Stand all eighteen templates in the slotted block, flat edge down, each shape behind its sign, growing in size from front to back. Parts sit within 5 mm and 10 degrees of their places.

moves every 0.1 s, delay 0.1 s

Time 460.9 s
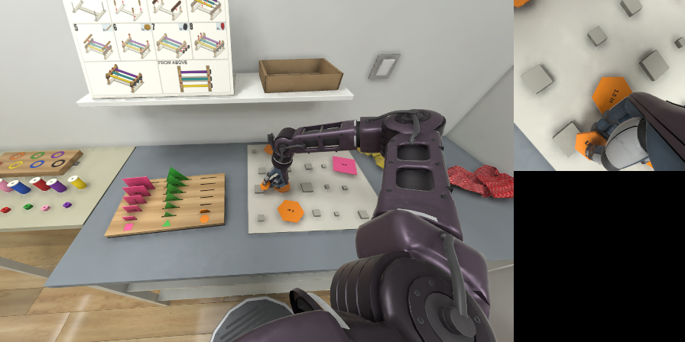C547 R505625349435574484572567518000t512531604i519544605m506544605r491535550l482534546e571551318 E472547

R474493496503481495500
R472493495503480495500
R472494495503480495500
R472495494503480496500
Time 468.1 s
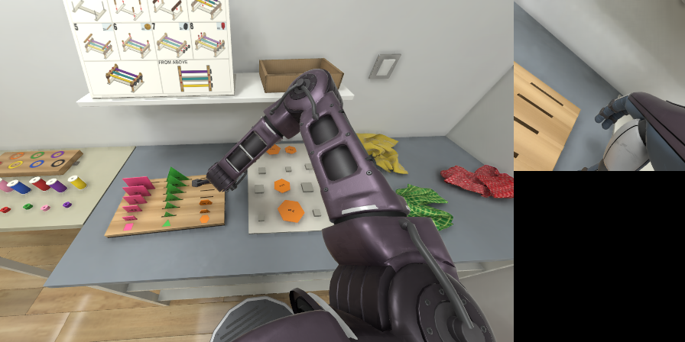C547 R473622352497599513500487599060t513503605i520576605m506575605r492534555l482534549e526538328 E472547

R544501539498509499500e550519499
R544501538498508500500e546520496
R544501538498508500500e541520494
R544500538499508500500e531516494
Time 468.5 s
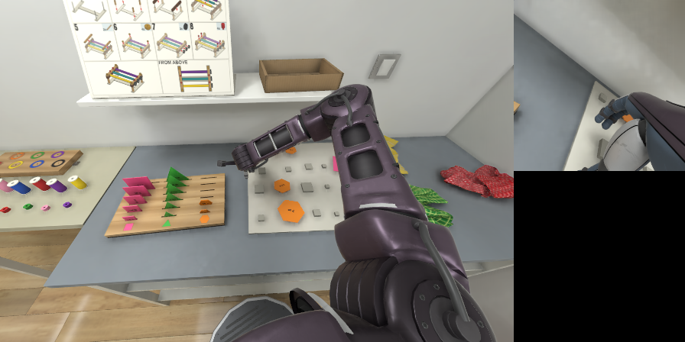C547 R491623368499600510512490599060t513503605i520576605m506575605r492534555l482534549e545545328 E472547

R544500538499508499500e523509494
R543500538498508499500e518511495
R544501539498509500500e514513496
R545502538498509500500
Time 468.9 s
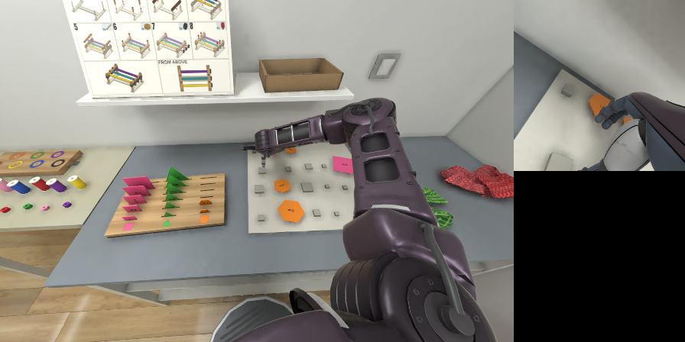C547 R508623383500600507522493597060t513503605i520576605m506575605r492534555l482534549e555550326 E472547

R544503538499508500500
R543503537499508500500
R539505534499508500500
R534507529499507500500
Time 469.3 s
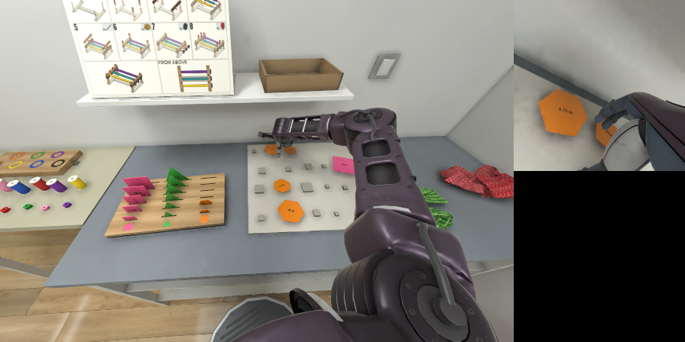C547 R526625399500600504534496594060t513503605i520576605m506575605r492534555l482534549e557555325 E472547

R524507522499505500500
R516505514
R507502507
R502500501
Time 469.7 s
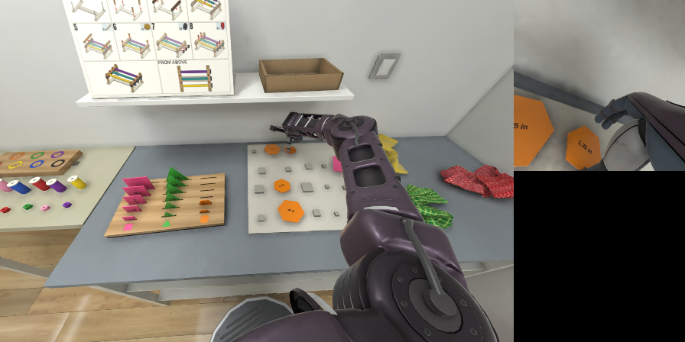C547 R537628409500600501540499591060t513503605i520576605m506575605r492534555l482534549e551560327 E472547

R499499499500501500500
hold
hold
hold
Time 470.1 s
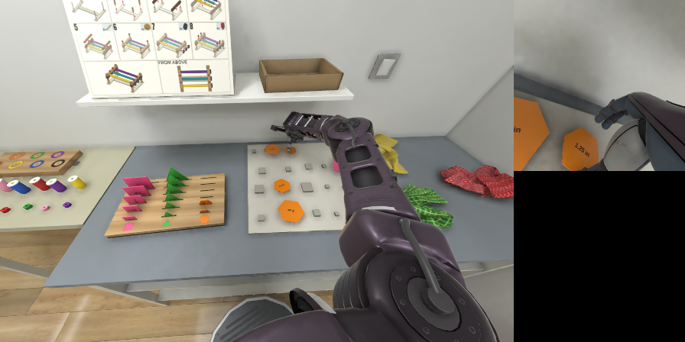C547 R538628409500600501541499591060t513503605i520576605m506575605r492534555l482534549e550561327 E472547

R500504498
R500510498501499499500
R500513499
R499513499
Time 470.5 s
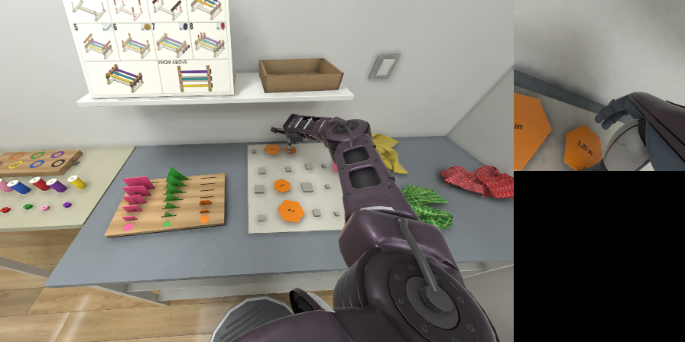C547 R538631409501600502541498591060t513503605i520576605m506575605r492534555l482534549e550562327 E472547

R499509499
R500505498
hold
hold
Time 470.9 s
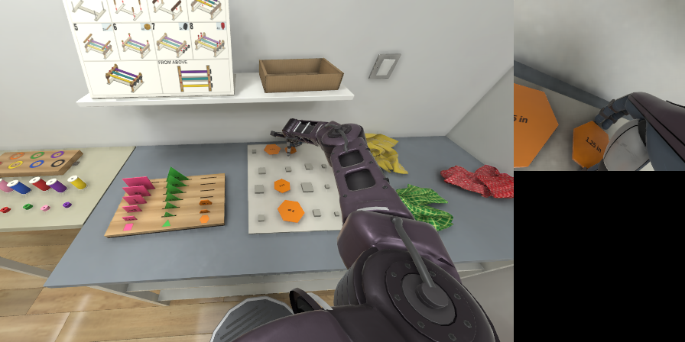C547 R538634409501600502540498591060t513503605i520576605m506575605r492534555l482534549e548565327 E472547

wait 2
Rt500504500i500496500m500495500l501499501
R499499499
Rt500504500i500496500m500495500
Rt500504500i500496500m500495500
Rt500504500i500496500m500495500
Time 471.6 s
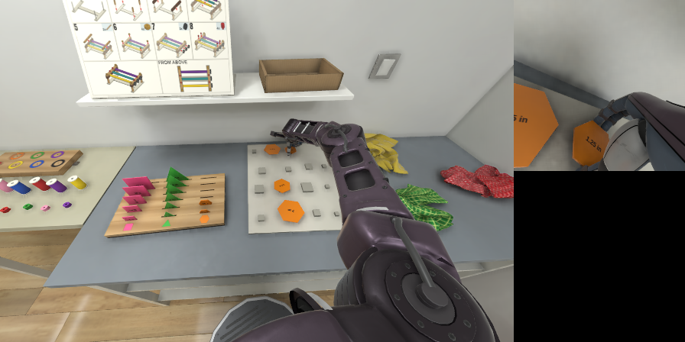C547 R538634410501600502540498591052t513506605i520572605m506571605r492534555l482533550e548565327 E472547

Rt500499500i500495500m499500500
Ri500499500m500501500
Rt500505500i500499500m500498500r500500499
Rt500508500m500496500r500500497l500500498
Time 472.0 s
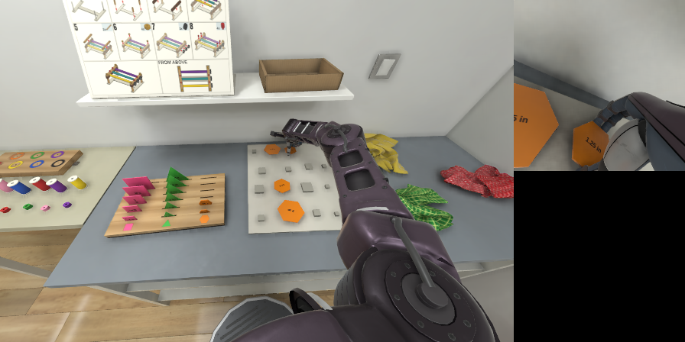C547 R538634410501600502540498591051t513506605i520568606m505569605r492534555l482533550e548565327 E472547

R500499498
Ri500497500l500500498
Rm500496499r500500498l500500498
Rr500500498
Rr500500498l500501498
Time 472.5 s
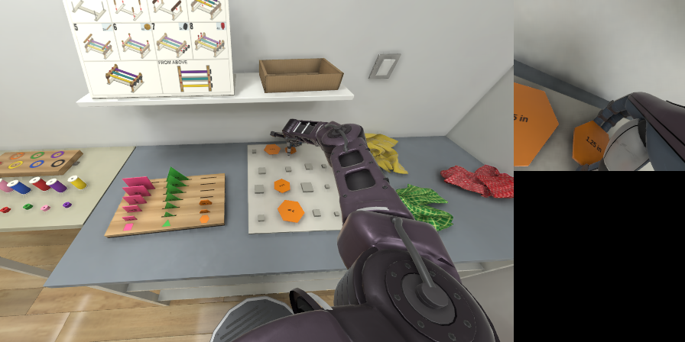C547 R538634409501600502540498591048t513508605i520569606m505569605r492534552l482533547e548565327 E472547

hold
R499498498
R499496498500501501500r500501499
R500492499
R500488499
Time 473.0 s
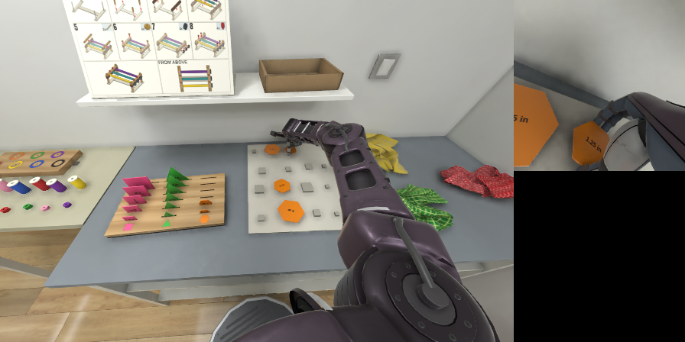C547 R538634409501600502541498591048t513508605i520569606m505568605r492534550l482534545e548564327 E472547

R500484498
R499482498
R499485499
R500491499
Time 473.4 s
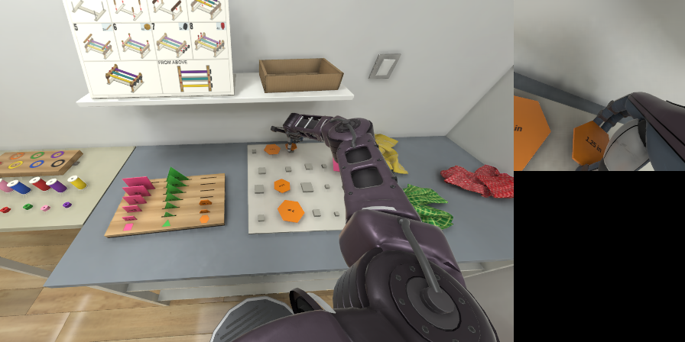C547 R538628409500600502541498591048t513508605i520569606m505568605r492535550l482534545e550561327 E472547

hold
hold
hold
R493497494499502500500
R486496487499505500500
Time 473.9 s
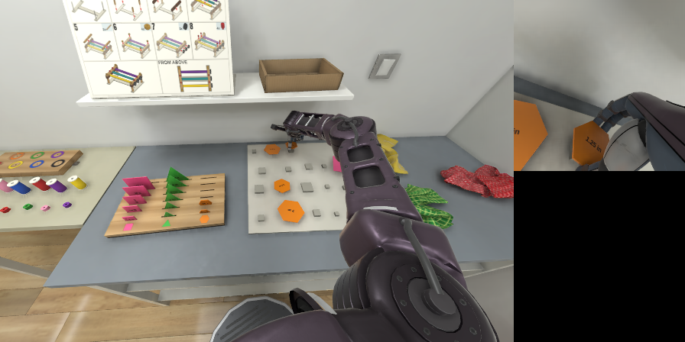C547 R538627409500600502541498591048t513508605i520569606m505568605r492535550l482534545e551560327 E472547

R476494479499509501500
R469493472498512501500
R461493466497515502500e491486503
R456494462497517502500t501506500
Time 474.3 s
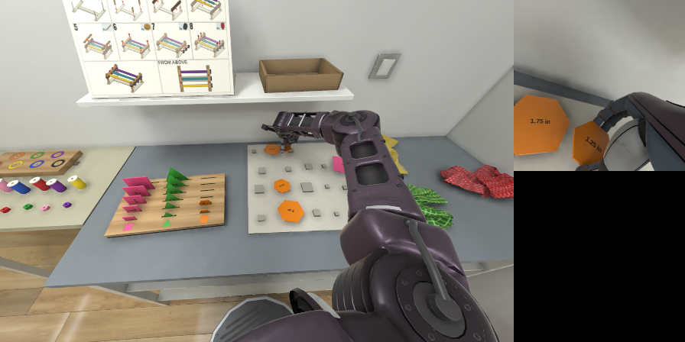C547 R528625401499600500553501585048t513508605i520569606m505568605r492535550l482534545e551557327 E472547

R455496461497519502500
R454498460497518502500
R453499460497518503500
R454499460497518503500
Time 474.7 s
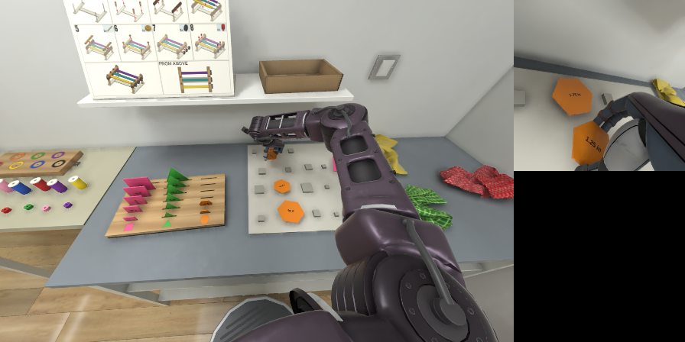C547 R510624386496600497572505569048t513507605i520569606m505568605r492535550l482534545e544554328 E472547

R455499460497518503500
R455499460497518503500e449466498
R455499460498519503500e446469495
R455499460498519503500e452481493
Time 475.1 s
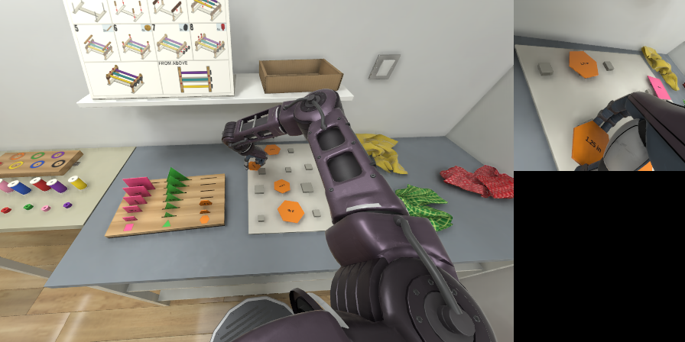C547 R492624370490599496586511549048t513507605i520569606m505568605r492535550l482534545e530547329 E472547

R455503460498518504500e461495493
R457507462498517504500e461500492
R461511466499516503500e463504491
R466514470499514503500e469509492
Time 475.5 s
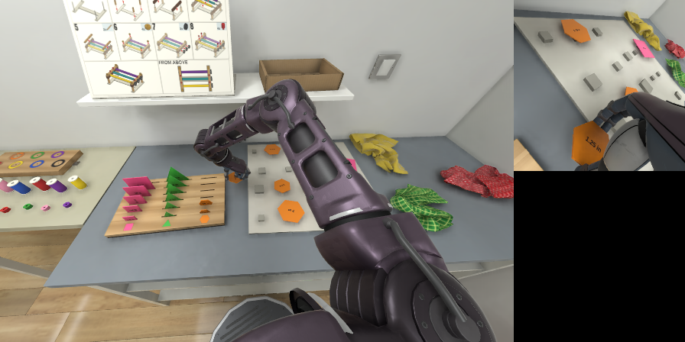C547 R475625355485599497595516526048t513507605i520569606m505568605r492535550l482534545e512542326 E472547

R475513478499510502500
R483511485500506502500
R492506492500503501500
R497502496
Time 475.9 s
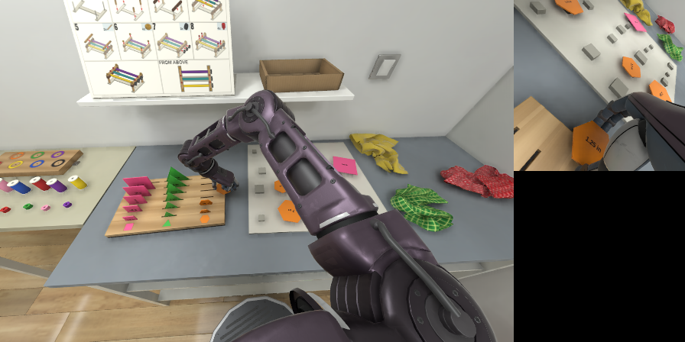C547 R466630347482598499597518514048t513507605i520569606m505568605r492535550l482534545e502546324 E472547

hold
hold
R499502499
R498505500
R498506499
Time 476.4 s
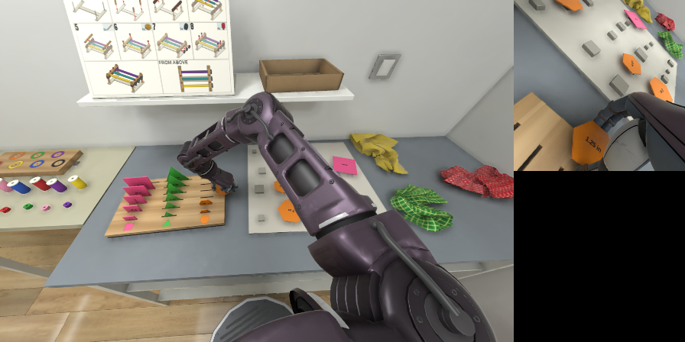C547 R466631347482598499597518513048t513507605i520569606m505568605r492535550l482534545e502546324 E472547

R499505499
R500503499
R500502499
hold
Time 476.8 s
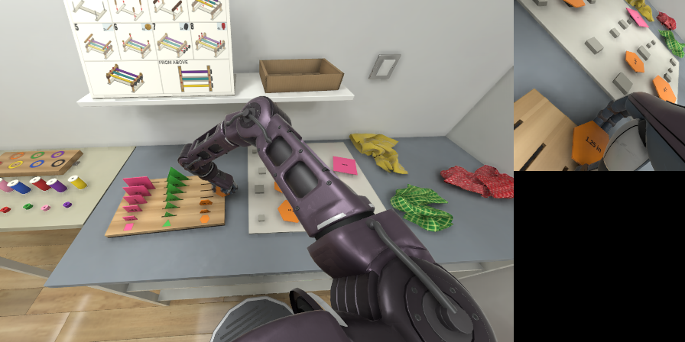C547 R465633347482598498597518513048t513507605i520569606m505568605r492535550l482534545e501548323 E472547

hold
Rt499506500m500497500
hold
hold
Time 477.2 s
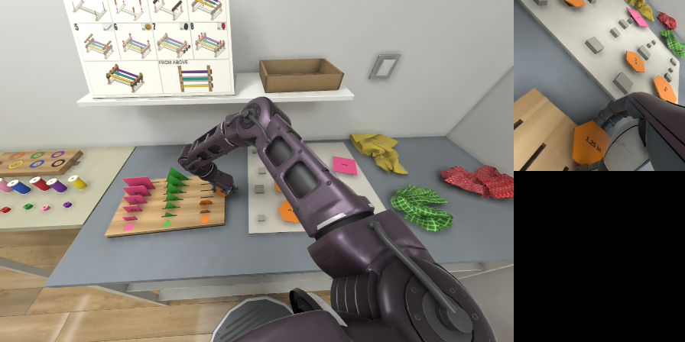C547 R465634347482598498597518513049t513507605i520569606m505568605r492535550l482534545e501549323 E472547

R500499499501500499500t500503500i500499500m500498500
R500499498t501500500i499500500m500500499
Rt501498500i500502500m500502500
R500498498t501497500i500504500m500503500
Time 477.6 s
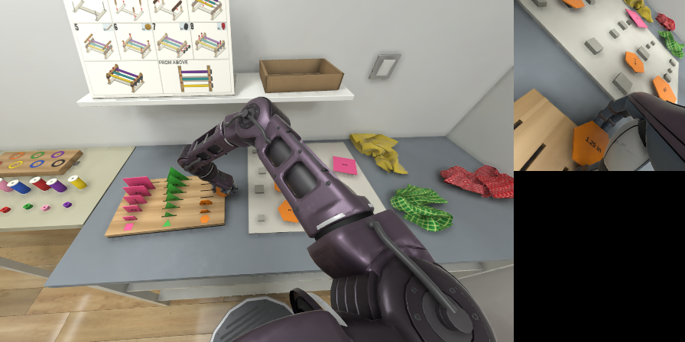C547 R465634347483598499598517513050t513507605i520569606m505569605r492535550l482534545e501549323 E472547

R501496499500501502500
R503493500499501505500t499500500i500501500m500501500r500499506l500499505
R507492500499500510500t499506500i500496500m500498500r500499505l500499504
R511493500498500513500t499504500i500497500l500499504
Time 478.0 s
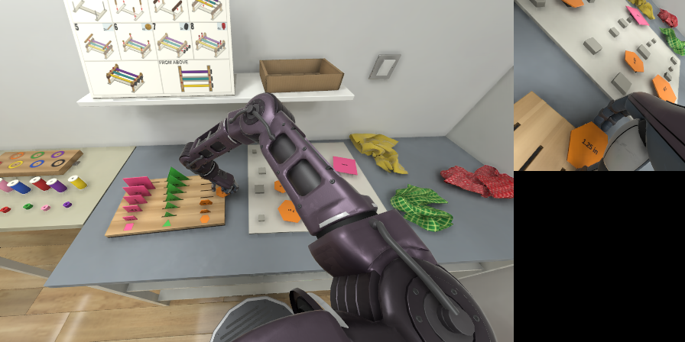C547 R466632347478598499597522512054t513505605i520572606m506571606r492534553l482533548e503547324 E472547

R512494500498500515500t500503500
R510496500498500516500t500502500i500499500m500497500
R507497500498500516500t500507499i500496499m500495499r500500499l501500499e541502507
R506498499498500516500t500504500i500496500m500495500r500500501l501500500e542512507
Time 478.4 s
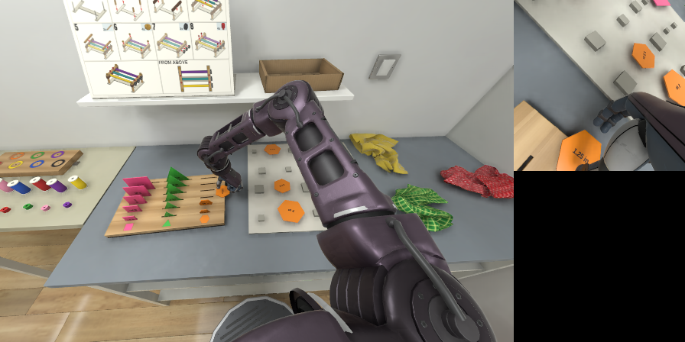C547 R470630348458591496590542512047t513509605i520569606m505568606r492534555l482533550e516543327 E472547

R506499500498500515500t500504500i500496500e541516505
R506499500498500516500t500503500m500497500r500500501e541515502
R506501500498500516500t500504500i500496500m500497500e536514500
R505503499498500515500t500504499m500497499
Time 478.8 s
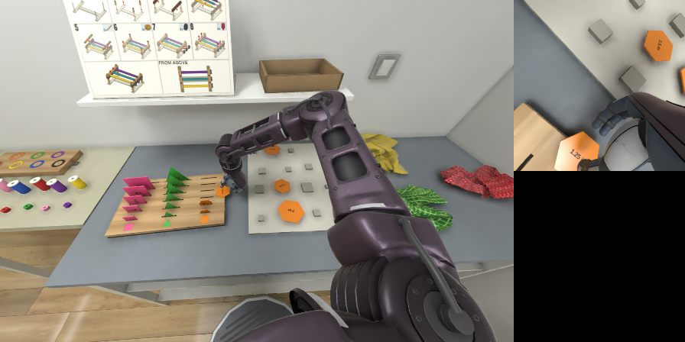C547 R471629348440580494579561510037t513515605i520565605m505563605r492534556l482533550e532548329 E472547

R503505499498500509500t500504500i500495500m500496500
R501506499499500504500t500503500i500498500m500498500
R499504499t500509499i500495499m500496499r500500498l500500498
Rt500502500i500498500m500499500r499500500l499500500
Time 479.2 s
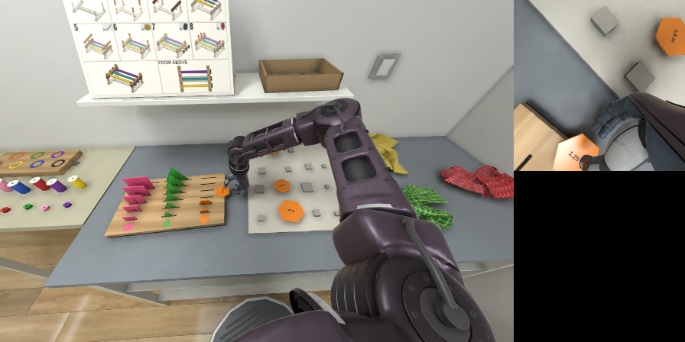C547 R472631348431572492572569509028t513519604i520560605m505560605r492534556l482533550e540551329 E472547

Rt500506499i500495499m500496499r500500499l500500499
Rt500497501i500501501m500501501r500500501l500500501
Ri500502500
R498501499t500499500i500501500m500501500
R496505499t500506499i500496499m500497499r500500499
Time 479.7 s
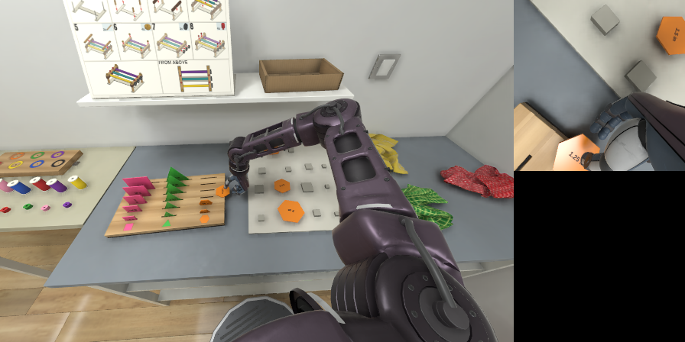C547 R472631348431572492572569509025t513521605i520559605m505559605r492534555l482533550e540552329 E472547

R494507499499500500500t500504500i500495500m500495500r500500501
R492507498r500500501
R492504498t500501500i499500500m499500500r500500501
R493502498t501509498i499496499m500497499r500500498l500500499
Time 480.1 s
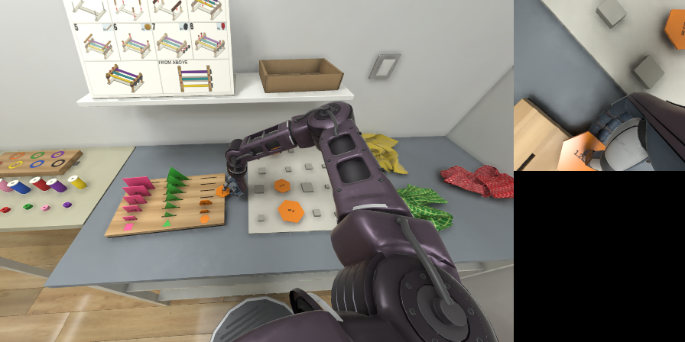C547 R470634348431572491572569508016t513525604i520554605m505554605r492534556l482533550e538553329 E472547

R496500499t500503500i500499500m500498500r500500499l501500500
Rt500507498i500496499m500496499r500500498l500500499
Rt499495501i501501501m500501501r500500501l500500501
Rt500497501i501497501m500496501
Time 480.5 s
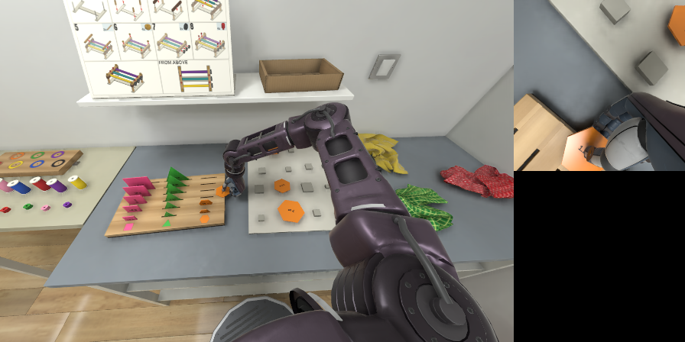C547 R468634348431572491572569508009t513530604i519552604m505552604r492534554l482533549e536554330 E472547

Rm500497501
Ri500495500m500495500
Ri500493500m500494500
hold
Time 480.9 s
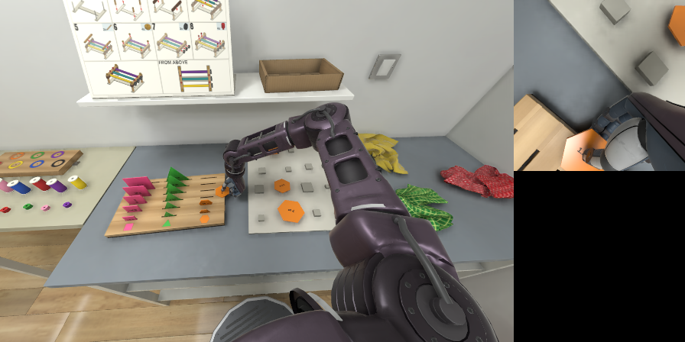C547 R468634348431572491572569508010t513526605i520549606m505548605r492534556l482533550e536554330 E472547

Ri500494500m500495500
Rt500507498i499497498m500499498l500500499
Rt501514495i498495497m500497497r500500498l501500498
Rt502520493i498494496m499495496
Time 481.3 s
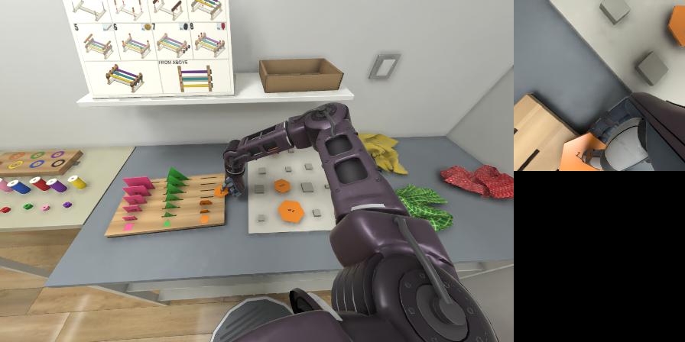C547 R468634348431572491572569508005t512526605i520544606m505544605r492534556l482533550e536554330 E472547

Rr500500497l501500498
Rt502516495i498494498l501500498
R500500499t502515495m500494497r500500498
R500499499r500500498l500500498
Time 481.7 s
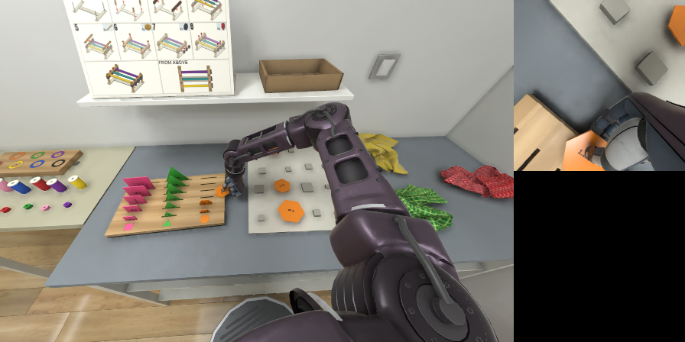C547 R468634348431572491571570508002t512530604i520544605m504544604r492533553l483533547e537554330 E472547

R500497499i498493497r500500498l500500498
R500496499
R500494499r500500498l500500498
R499494499
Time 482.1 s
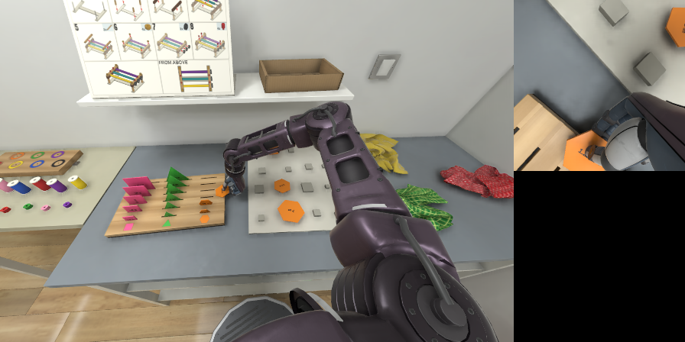C547 R468633348431572491571570508000t512530604i519543604m505544604r492533551l482533545e537553330 E472547

R498493499
R498493499i500494498m500493496r500501498l500501499
R497492498
R497491498
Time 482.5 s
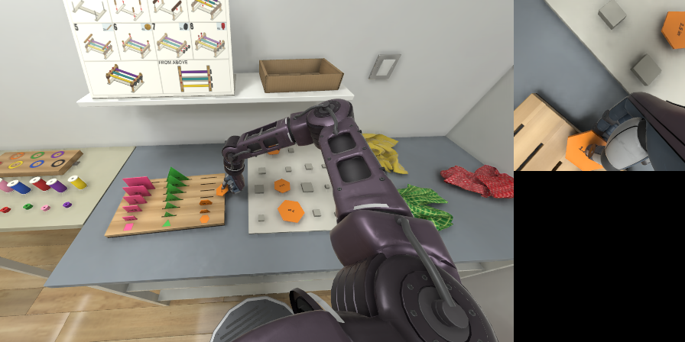C547 R468630348431572492571569508000t513531603i519543604m506543604r492534549l482533544e537552329 E472547

R496488498
R496486499
R497489499r499501499l500501499
hold
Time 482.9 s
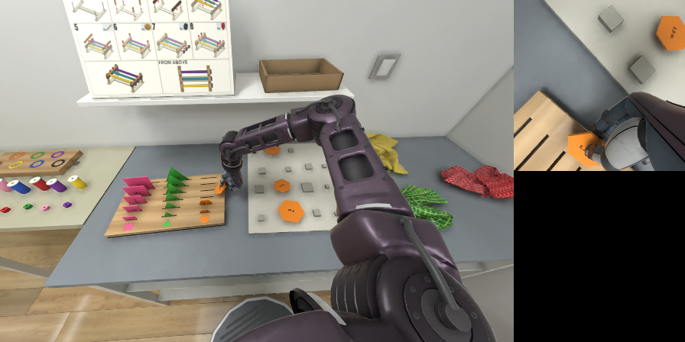C547 R467626347431572492572569508000t513531604i520542604m506542603r492534548l482534543e537550329 E472547

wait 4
R500500499
hold
hold
hold
R498499499501498499500t501511497i499498500m499496499r500501500
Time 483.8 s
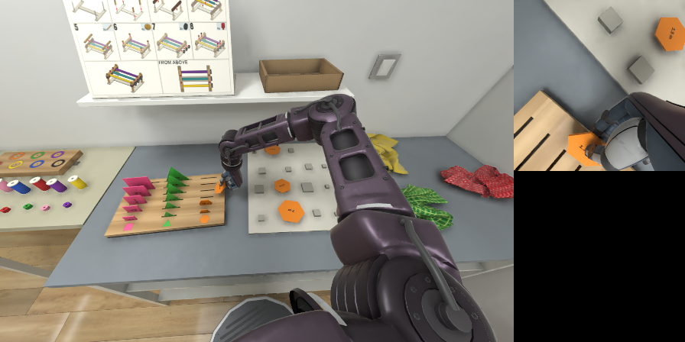C547 R467625347431572491572569508000t513531604i520542604m506542603r491535547l482535543e537549329 E472547

R497498500501495499500t500508498i499499500m499497500
R495497500501490498500t500506498m499498500
R494497500501486497500t500505498
R492497500502483495500t500504498i500498499l500500501
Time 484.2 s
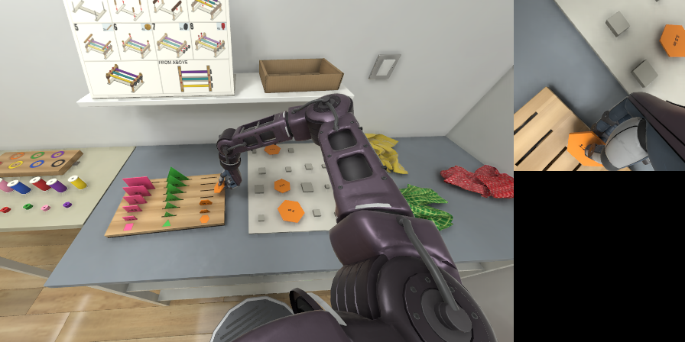C547 R466625348434573486572568516000t513531604i520544605m505543605r491536547l482535543e536549329 E472547

R491496500502481495500t500504499r500500501
R491495499503480495500t500503499i500499499
R492495499503480496500r500500502l501499501
R491496500504480496500m500499499l501499502
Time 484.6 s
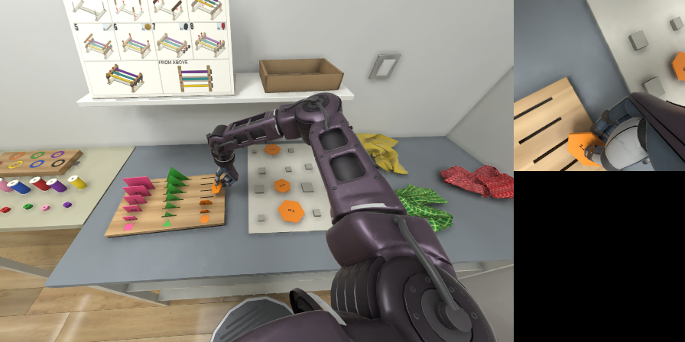C547 R463624347444578472569562536000t513530604i520543605m505543604r491536548l481535543e530549329 E472547

R491496500504481496500i500499500r500499502
R490496499504480497500
R491496500504481497500
R491497499504480497500e487494498
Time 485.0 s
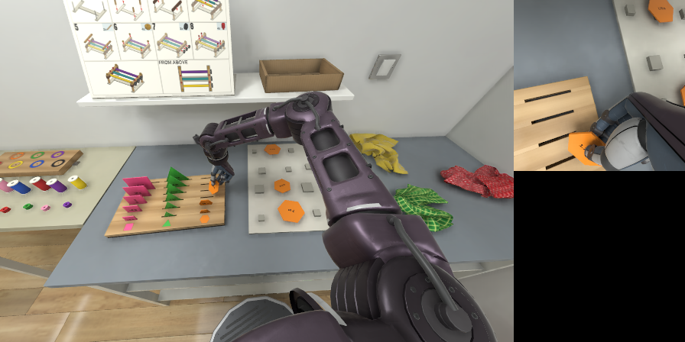C547 R460622348457582463559557557000t513530604i520544605m505543604r491535550l482534545e525548329 E472547

R491497499504481497500e488495498
R491498499505480498500
R491499499505481498500
R491500499505480498500
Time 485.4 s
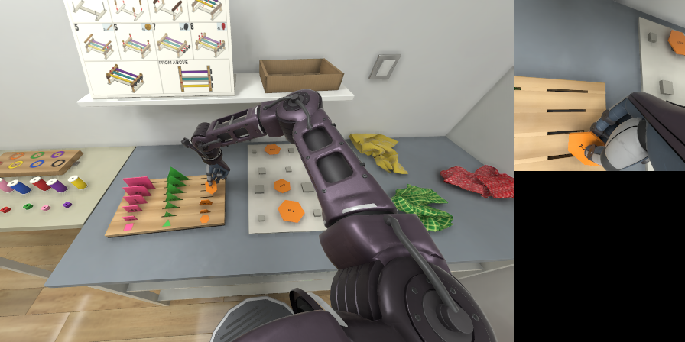C547 R457622348471586458543551575000t513530604i520544605m505543604r492535550l482534545e520547329 E472547

R491500499505481499500
R491501498505480499500
R491501498506480499500
R491500498506481500500
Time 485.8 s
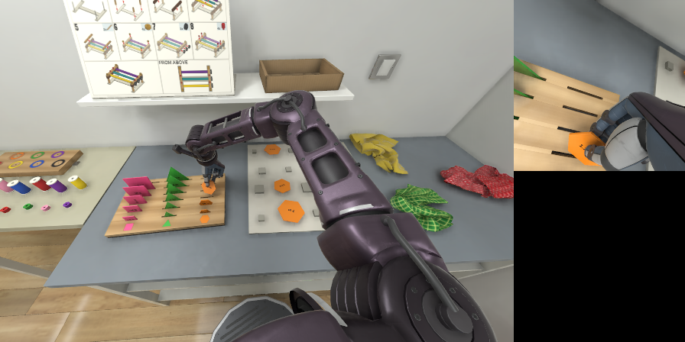C547 R454622347485589458522545587000t513530604i520544605m505543604r492535550l482534545e517547328 E472547

R491500499505481500500
R492501499504482500500
R493503498504484501500
R495504498503489501500
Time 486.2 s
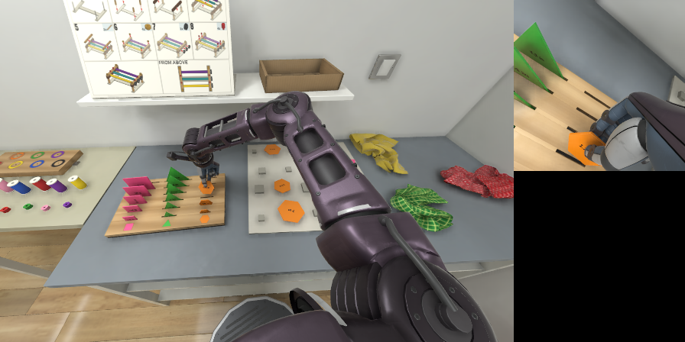C547 R451623347495592461499539592000t513530604i520544605m505543604r492535550l482534545e515548328 E472547

R497504498502493501500
hold
R500500499501499500500
R500499499
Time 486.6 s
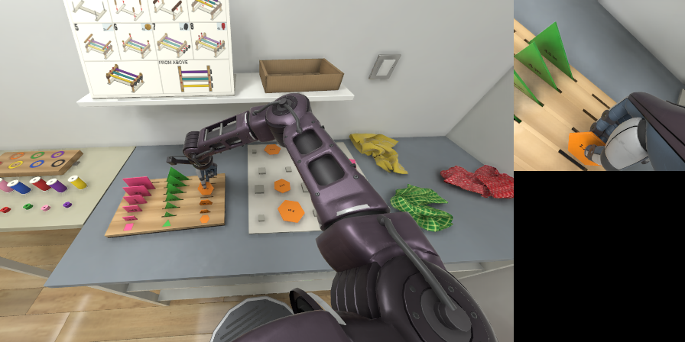C547 R450624347498593463490536593000t513530604i520544605m505543604r492535550l482534545e515549328 E472547

hold
hold
R499502497497497499500
R498505496495494499500
R498505496
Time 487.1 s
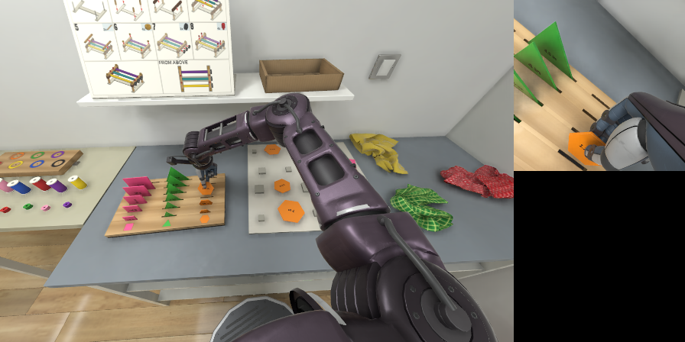C547 R450625347499593462489537592000t513530604i520544605m505543604r492535550l482534545e515549328 E472547

R499503498499498500500
R500502498
R500503498501500500500
R500501496507500500500
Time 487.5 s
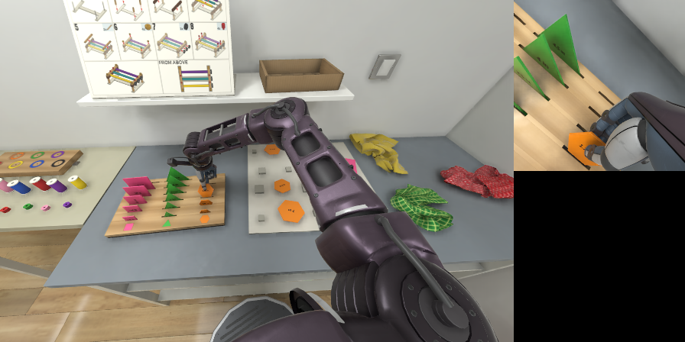C547 R450626346501591459485540590000t513530604i520544605m505543604r492535550l482534545e514551328 E472547

R500499493514500501500
R501497490519500502500e499482498
R501498489519500503500
R501499490519500502500
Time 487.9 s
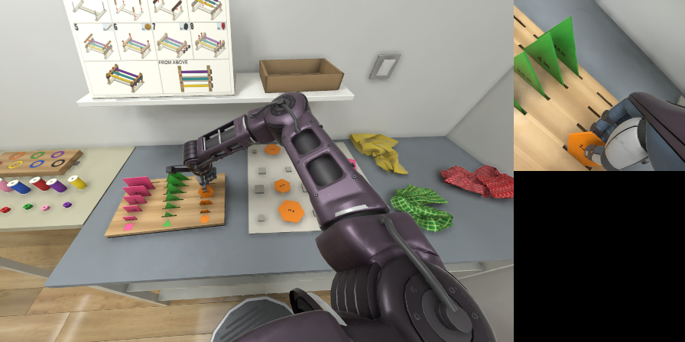C547 R450627345500597474485525596000t513530604i520544605m505543604r492535550l482534545e514547327 E472547

R500500490519500502500
R501501490519500502500
R500502490518500502500
R500503493512500501500
